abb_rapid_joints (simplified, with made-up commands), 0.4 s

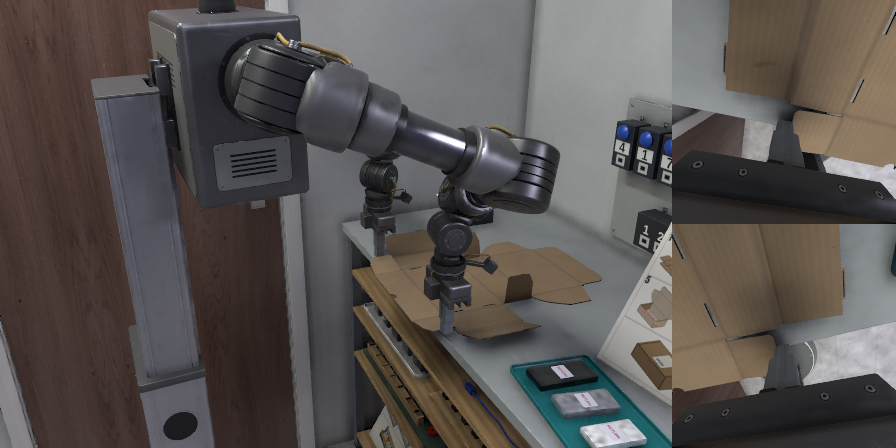R joints 68 16 -111 92 -65 -23 -10, 425 -128 25, 0 -1 -100, -9 -100 1, 0. L joints 75 29 -122 93 -52 -15 -32, 457 254 25, 0 1 -100, -8 -100 -2, 0. Torso joints 927. Base. Camera -162 -1043 707, 33 86 -39, 93 -37 -4
T_ROB_R: MoveAbsJ [67.7,15.8,-110.5,92.3,-64.8,-22.6,-9.6], v10, fine, tool0;
T_ROB_R: g_MoveTo 0.0;
T_ROB_L: MoveAbsJ [75.0,29.3,-122.1,92.9,-51.7,-15.4,-32.2], v10, fine, tool0;
T_ROB_L: g_MoveTo 0.0;
Set_torso [927.0];
Set_base [0.0,0.0,0.0];

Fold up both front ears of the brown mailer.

T_ROB_R: MoveAbsJ [70.3,14.9,-108.5,95.8,-68.3,-21.3,-5.1], v100, fine, tool0;
T_ROB_L: MoveAbsJ [77.8,29.2,-120.4,97.6,-55.0,-15.1,-28.1], v100, fine, tool0;
